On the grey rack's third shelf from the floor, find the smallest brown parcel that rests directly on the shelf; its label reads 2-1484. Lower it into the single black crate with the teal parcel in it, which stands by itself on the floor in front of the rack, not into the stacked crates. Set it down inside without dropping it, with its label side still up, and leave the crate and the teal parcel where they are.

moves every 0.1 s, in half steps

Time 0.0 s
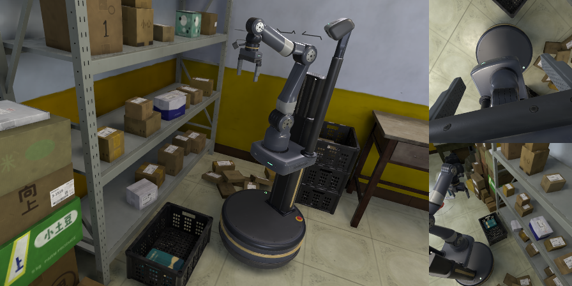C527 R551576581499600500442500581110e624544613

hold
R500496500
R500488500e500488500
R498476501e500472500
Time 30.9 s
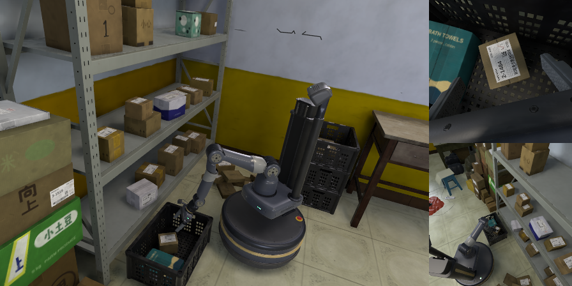C527 R477820583444582488479500598110e526691592

R530436510502506485500
R523450506503504489500
R514466504502502493500
R507484502501500496500
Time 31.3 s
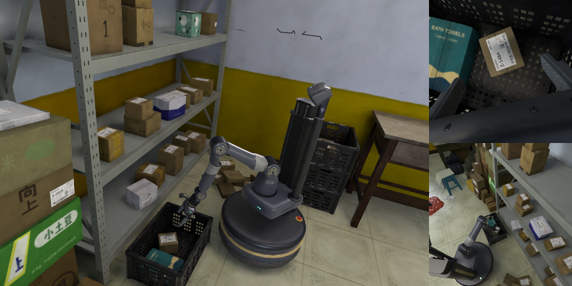C527 R482810584450586491481500598110e530678593

hold
hold
hold
hold
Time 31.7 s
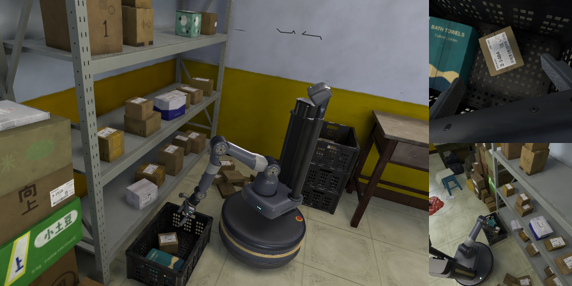C527 R482810584451587491481500598110e530678593

hold
R500500500
hold
hold
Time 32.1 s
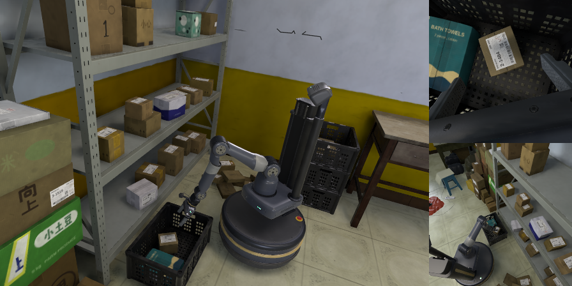C527 R482810584451587491481500598110e530678593

hold
hold
hold
hold
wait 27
done
